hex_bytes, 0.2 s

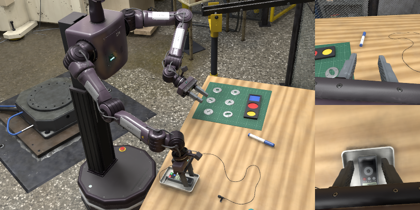R 45 1267 1176, 21 97 -10, -43 0 -90, 54. L 144 1128 1577, 77 35 -54, -59 4 -81, 42. Camera 1296, -4 59 81, 100 7 0

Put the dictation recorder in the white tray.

83E8066B28008008008188008008008008008009D4
